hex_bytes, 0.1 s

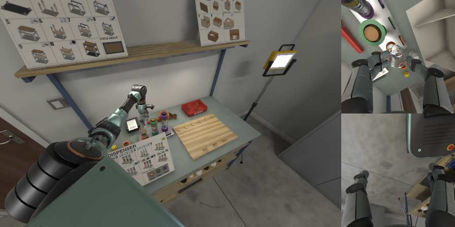R 240 1058 -225, 11 99 9, -79 4 61, 126, tips 0 -75 146, 12 74 147, -12 74 147. L -191 608 567, 1 99 -16, -11 -16 -98, 33, tips 0 25 145, 12 -25 146, -12 -25 147. Base. Head 35 43. Camera 1699, 0 69 73, 100 0 0

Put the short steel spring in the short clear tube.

80080080080080080000080080080080080080080080080078C7C88477D77FB7AEDB3800800800800800800800800800800800800800800
